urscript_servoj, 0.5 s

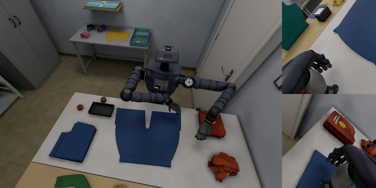R joints 102 4 -100 120 79 -43 28, 266 159 896, 0 0 -100, -9 100 0, 47, tips 15 16 124, 21 78 126, 4 79 125, -12 78 122, -28 79 110. L joints 43 94 -41 125 84 -54 17, 441 362 920, 0 0 -100, -95 31 0, 46, tips 15 -17 124, 21 -77 126, 4 -78 125, -12 -78 122, -27 -78 110. Torso joints 596. Base. Camera 943 7 1908, -61 -14 -78, -24 97 2
servoj([1.7819, 0.0668, -1.7382, 2.0871, 1.3864, -0.7436, 0.4897]) # right
rq_move(131) # right
set_thumb([0.015, 0.016, 0.124]) # right
set_index([0.021, 0.078, 0.126]) # right
set_middle([0.004, 0.079, 0.125]) # right
set_ring([-0.012, 0.078, 0.122]) # right
set_little([-0.028, 0.079, 0.110]) # right
servoj([0.7542, 1.6464, -0.7219, 2.1746, 1.4661, -0.9443, 0.2908]) # left
rq_move(133) # left
set_thumb([0.015, -0.017, 0.124]) # left
set_index([0.021, -0.077, 0.126]) # left
set_middle([0.004, -0.078, 0.125]) # left
set_ring([-0.012, -0.078, 0.122]) # left
set_little([-0.027, -0.078, 0.110]) # left
set_torso([0.596])
set_base([0.000, 0.000, 0.0000])

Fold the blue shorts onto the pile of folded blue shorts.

servoj([1.7534, -0.0027, -1.7448, 2.0290, 1.3769, -0.7286, 0.4691]) # right
rq_move(157) # right
set_thumb([0.015, 0.026, 0.124]) # right
set_index([0.021, 0.072, 0.125]) # right
set_middle([0.004, 0.077, 0.125]) # right
set_ring([-0.012, 0.076, 0.122]) # right
set_little([-0.027, 0.078, 0.109]) # right
servoj([0.9180, 1.1946, -0.7419, 1.9179, 1.4053, -1.1942, 0.0260]) # left
rq_move(145) # left
set_thumb([0.015, -0.018, 0.124]) # left
set_index([0.021, -0.075, 0.125]) # left
set_middle([0.004, -0.076, 0.125]) # left
set_ring([-0.012, -0.076, 0.122]) # left
set_little([-0.027, -0.079, 0.109]) # left
